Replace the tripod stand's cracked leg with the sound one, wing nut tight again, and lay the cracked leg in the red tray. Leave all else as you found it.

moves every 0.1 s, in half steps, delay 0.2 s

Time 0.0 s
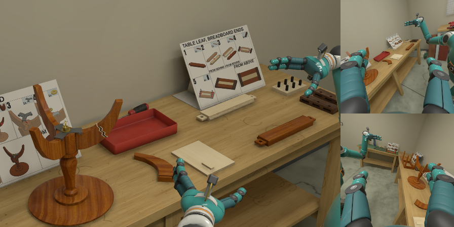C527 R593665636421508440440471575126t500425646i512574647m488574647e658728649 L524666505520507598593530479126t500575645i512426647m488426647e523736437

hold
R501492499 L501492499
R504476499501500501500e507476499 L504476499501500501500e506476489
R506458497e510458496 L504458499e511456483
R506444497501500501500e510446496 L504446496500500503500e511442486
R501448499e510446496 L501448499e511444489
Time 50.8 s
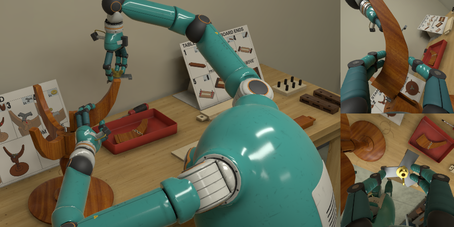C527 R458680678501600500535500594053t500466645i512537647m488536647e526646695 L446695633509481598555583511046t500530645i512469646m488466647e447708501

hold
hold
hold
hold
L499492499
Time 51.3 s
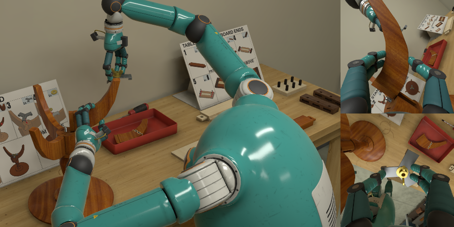C527 R458680678501600500535500594053t500466645i512537647m488536647e526646695 L446694633509481598556582511046t500530645i512469646m488466647e447708501

L500484497500500497500
hold
hold
L500498500
hold
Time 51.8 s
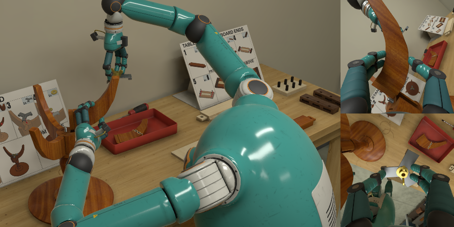C527 R458680678501600500535500594053t500466645i512537647m488536647e526646695 L446692633509481598557582511046t500530645i512469646m488466647e446707501

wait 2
L500502500501500501500
L503504500
L503508500503500500500
L501508499
L500508500501500501500
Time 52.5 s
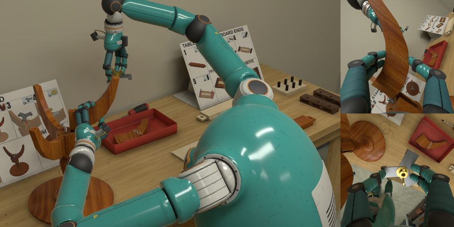C527 R458680679501600500535500594053t500466645i512537647m488536647e526646695 L446693633509481598556582511046t500530645i512469646m488466647e447709501

L500508500
L500508500
L500508500
L500510500
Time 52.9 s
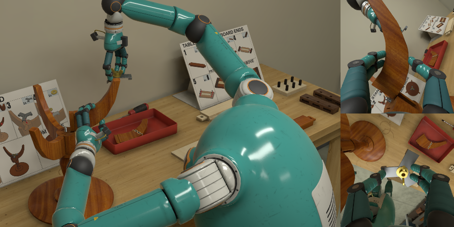C527 R458680679501600500535500594053t500466645i512537647m488536647e526646695 L446694633509479597556582512046t500530645i512469646m488466647e447710501

L500500500
L497498500
hold
hold
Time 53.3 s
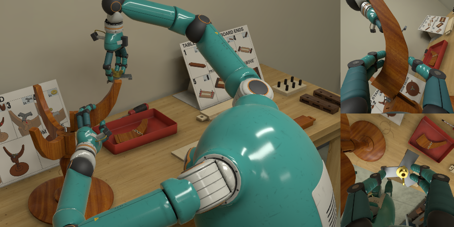C527 R458680678501600500535500594053t500466645i512537647m488536647e526646695 L447695633509480597555583512046t500530645i512469646m488466647e447710501

hold
hold
L499490501
L497480500499500499500
L500482500
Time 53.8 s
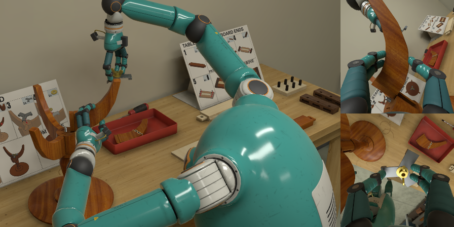C527 R458680678501600500535500594053t500466645i512537647m488536647e526646695 L446694633509480598556582512046t500530645i512469646m488466647e447709501

L501492499500500497500
hold
L500498500500500500500
L501500501
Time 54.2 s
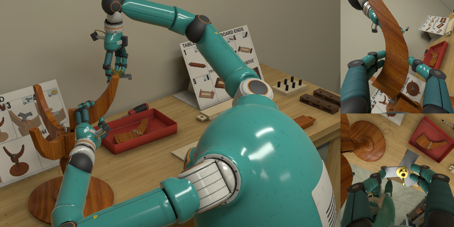C527 R458680678501600500535500594053t500466645i512537647m488536647e526646695 L446692633508480598557581511046t500530645i512469646m488466647e447708501

hold
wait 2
L500502500
L500506500500500503500
L501510501
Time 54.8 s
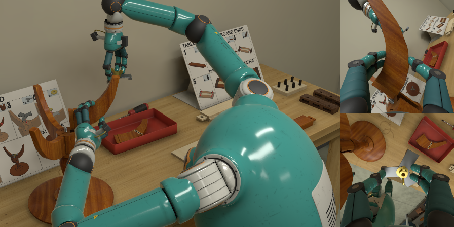C527 R458680678501600500535500594053t500466645i512537647m488536647e526646695 L446692633509480598557582511046t500530645i512469646m488466647e447708501

L500508500
L500508500
L500508500
L501508499
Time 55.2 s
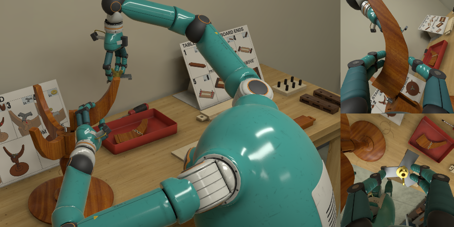C527 R458680679501600500535500594053t500466645i512537647m488536647e526646695 L446694633509481598556582511046t500530645i512469646m488466647e447709501

L500508500t500470489m500528492
L500510500
L500500500500500500500
hold
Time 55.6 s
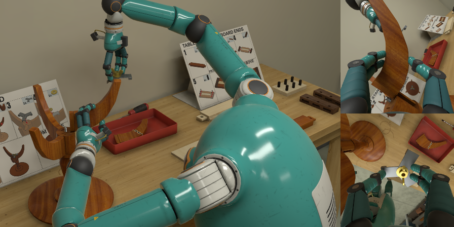C527 R458680678501600500535500594053t500466645i512537647m488536647e526646695 L446695633509480598555583512046t500530645i512469646m488466647e447709501

hold
hold
hold
hold
L497490500499500496500
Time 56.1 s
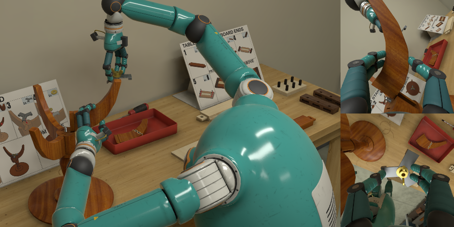C527 R458680678501600500535500594053t500466645i512537647m488536647e526646695 L446695633509480598555583512046t500530645i512469646m488466647e447709501

L497482500497500494500
L500484500
hold
L500498500
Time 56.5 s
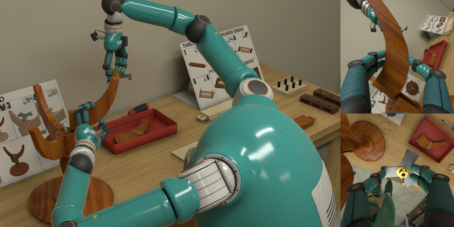C527 R458680679501600500535500594053t500466645i512537647m488536647e526646695 L446692633509481598557582511046t500531645i512469646m488466647e446707501

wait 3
L501502499
L501504499501500501500
L501506499503500503500
L501508499
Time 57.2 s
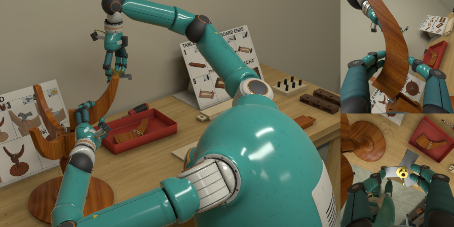C527 R458680678501600500535500594053t500466645i512537647m488536647e526646695 L446693633509481598556582511046t500531645i512469646m488466647e447708501

L501508499
L500508500
L500508500
L500508500
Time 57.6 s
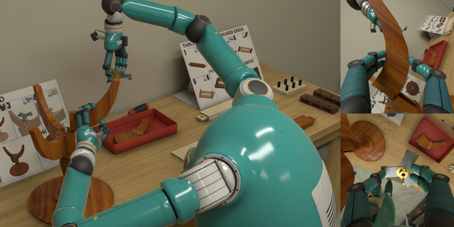C527 R458680678501600500535500594053t500466645i512537647m488536647e526646695 L446694633509480598556582512046t500531645i512469646m488466647e447709501

L500508500
L500508500
hold
hold
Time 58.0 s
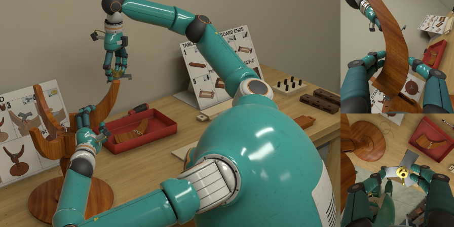C527 R458680678501600500535500594053t500466645i512537647m488536647e526646695 L446696633509480598556582512046t500531645i512469646m488466647e447710501

hold
L500510500
L500520500
L500530500
L501534499
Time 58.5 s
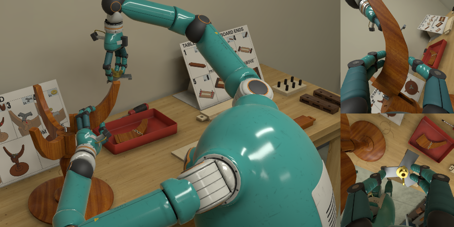C527 R458680678501600500535500594053t500466645i512537647m488536647e526646695 L446698633509480598556582512046t500531645i512469646m488466647e448711501

L501538499
L501536501
L501532501
R499500499 L500528500
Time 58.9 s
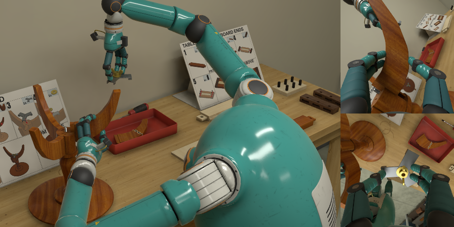C527 R458680678501600500535500594053t500466645i512537647m488536647e526646695 L446705633509480598556582512046t500531645i512469646m488466647e449715501

R490512487 L500522500
R478526472 L500514500
R461536452 L500508500
R450536435
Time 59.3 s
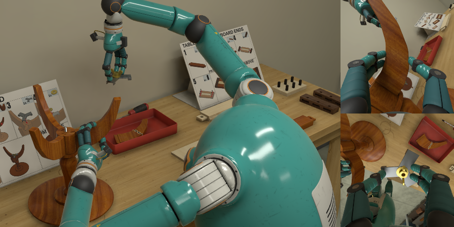C527 R456682677501600500535500594053t500466645i512537647m488536647e524647694 L446711633509480598556582512046t500530645i512469646m488466647e450717502

R443528425
R440516419500498500500
R441504418e441494435
R441498418 L499504499
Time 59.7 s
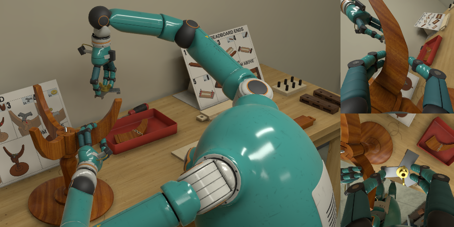C527 R446689663501600500535499594053t500466645i512537647m488536647e512649685 L447711633509480598555583512046t500530645i512469646m488466647e450717502

R441494418
R443500416
R444508418500498500500
R448520422
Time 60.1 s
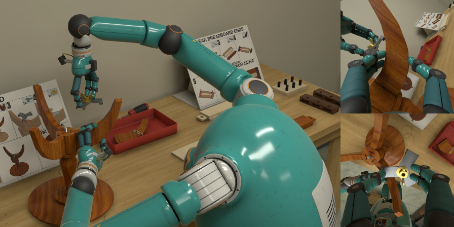C527 R433689645501600500534499594053t500466645i512537647m488536647e499649668 L447711633509480598555583512046t500530645i512469646m488466647e450717502

R461530440
R473534462
R487526482
R494512491
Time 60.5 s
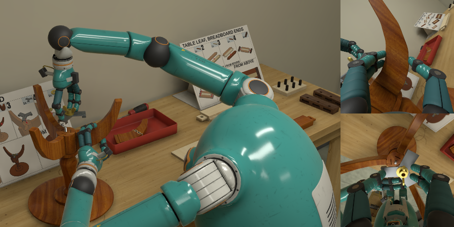C527 R424694630502600500533499594053t500466645i512537647m488536647e491653652 L447711633509480598555583512046t500530645i512469646m488466647e450717502

R499502499
hold
hold
hold
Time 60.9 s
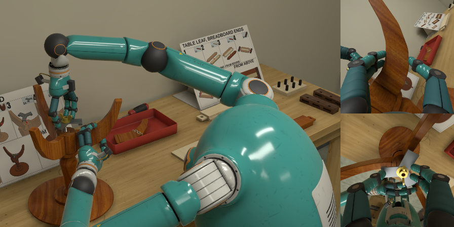C527 R423697628501600500533499594053t500466645i512537647m488536647e491654652 L447711633509480598555583512046t500530645i512469646m488466647e450717502

R496510501501500501500
R491520503503502500500
R494518503
hold
hold
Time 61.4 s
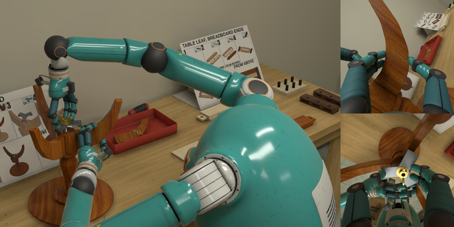C527 R422699628501600501534498594053t500466645i512537647m488536647e490655651 L447711633509480598555583512046t500530645i512469646m488466647e450717502

hold
hold
R500500500
R503504500
R503508500
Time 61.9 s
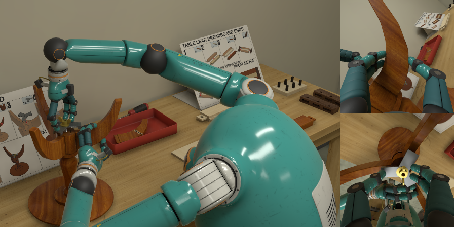C527 R422700628501600501534498594053t500466645i512537647m488536647e490655652 L447711633509480598555583512046t500530645i512469646m488466647e450717502

R500506500
R500506500
R500506500500502500500
R500506500e503496503
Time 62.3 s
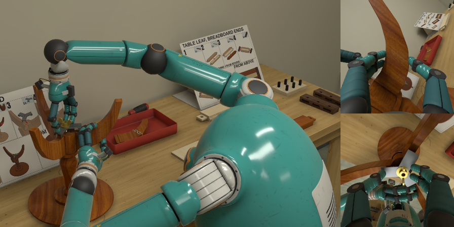C527 R422701628501600501534498594053t500466645i512537647m488536647e490656653 L447711633509480598555583512046t500530645i512469646m488466647e450717502

R500506500
R500506500
R500508500
R499510501
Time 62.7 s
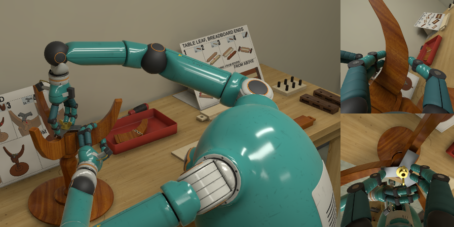C527 R422703628501600501535498594053t500466645i512537647m488536647e491656653 L447711633509480598555583512046t500530645i512469646m488466647e450717502

R499510501
R500508500
R500508500
R500508500
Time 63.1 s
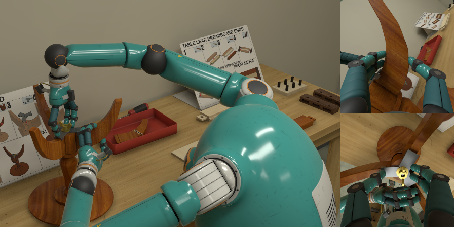C527 R422705628501600501535498594053t500466645i512537647m488536647e490657654 L447711633509480598555583512046t500530645i512469646m488466647e450717502

R500510500
R500500500 L500500500500500500500
hold
hold
hold
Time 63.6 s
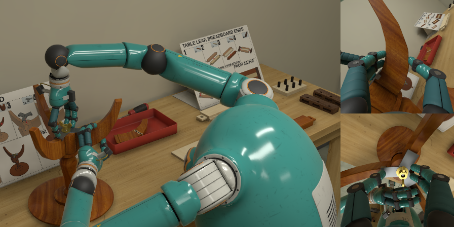C527 R422705629501600501535498594053t500466645i512537647m488536647e490657654 L447711633509480598554583512046t500530645i512469646m488466647e450717502

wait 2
Rt500516496i500486497 L500506500
Rt500510497i500490498m500491498 L500510500
R500494500t500498500i500500499m500501500 L500514500
R499486501t500491500i500506500m500507500 L500516500t500471490i500527491m500528491
